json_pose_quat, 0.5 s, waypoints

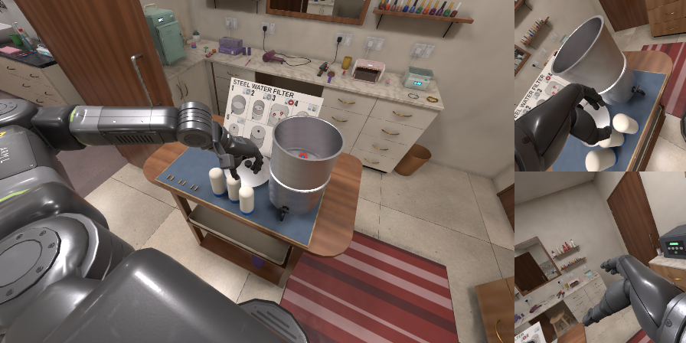R 280 -369 1372, 75 60 -29, 67 -67 32, 96, tips 15 -12 123, 21 106 124, 4 106 125, -13 107 122, -28 104 102. L 371 282 1039, 1 1 -100, -88 48 0, 43, tips 15 -18 124, 24 -75 125, 7 -76 125, -10 -41 66, -21 -39 60. Base. Head 30 48. Camera 58 73 1472, 58 32 -75, 50 -87 2
{"right": {"position": [0.280, -0.369, 1.372], "rotation": [0.099, -0.703, -0.391, -0.585], "gripper": 0.096, "thumb": [0.015, -0.012, 0.123], "index": [0.021, 0.106, 0.124], "middle": [0.004, 0.106, 0.125], "ring": [-0.013, 0.107, 0.122], "little": [-0.028, 0.104, 0.102]}, "left": {"position": [0.371, 0.282, 1.039], "rotation": [0.006, -0.512, 0.859, 0.004], "gripper": 0.043, "thumb": [0.015, -0.018, 0.124], "index": [0.024, -0.075, 0.125], "middle": [0.007, -0.076, 0.125], "ring": [-0.010, -0.041, 0.066], "little": [-0.021, -0.039, 0.060]}, "base": [0.000, 0.000, 0.000], "head": [0.522, 0.839]}

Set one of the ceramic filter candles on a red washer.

{"right": {"position": [0.281, -0.369, 1.373], "rotation": [0.099, -0.704, -0.391, -0.585]}, "left": {"position": [0.367, 0.281, 0.989], "rotation": [-0.001, -0.460, 0.888, 0.001], "gripper": 0.042, "middle": [0.006, -0.075, 0.125], "little": [-0.021, -0.039, 0.059]}}
